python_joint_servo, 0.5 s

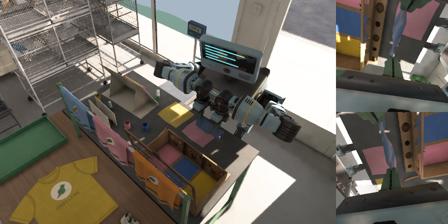R joints 146 15 -84 106 116 -94 4, 383 -2 238, 0 1 -100, 100 -1 0, 3. L joints 152 35 -91 118 120 -93 -5, 384 115 240, 0 0 -100, -100 -1 0, 2. Torso joints 338. Base. Camera 1199 510 1242, -51 -48 -72, -69 73 0
right.servo_j([2.542, 0.266, -1.459, 1.856, 2.019, -1.649, 0.067])
right.gripper.move(0.003)
left.servo_j([2.661, 0.605, -1.582, 2.063, 2.095, -1.622, -0.089])
left.gripper.move(0.002)
torso.move(0.338)
base.move(0.000, 0.000, 0.000)

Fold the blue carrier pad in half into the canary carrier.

right.gripper.move(0.005)
left.gripper.move(0.000)
